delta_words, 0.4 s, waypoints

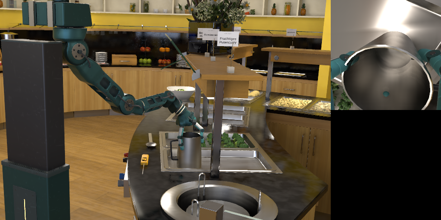R 134 578 1932, 21 98 3, -97 20 10, 105, tips 0 -59 152, 58 34 153, -49 28 152. Camera 1568, 1 21 98, 100 -3 0

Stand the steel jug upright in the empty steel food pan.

R left 1 near 1 tipaway 0 open 1t500499500i501500500m499500500
